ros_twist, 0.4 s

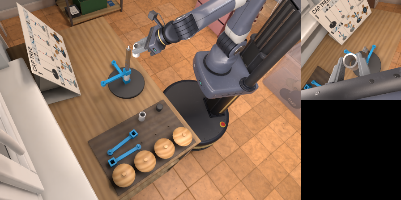R 548 58 343, 63 -29 -72, -42 -91 0, 29. Base. Camera 707 644 1005, -21 -45 -87, -97 20 13

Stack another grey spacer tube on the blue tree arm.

twist: {linear: {x: 0.045, y: -0.118, z: -0.013}, angular: {x: -0.02, y: -0.01, z: 0.00}}
gripper: {position: 0.019}
cmd_vel: {linear: {x: 0.000, y: 0.000}, angular: {z: 0.000}}
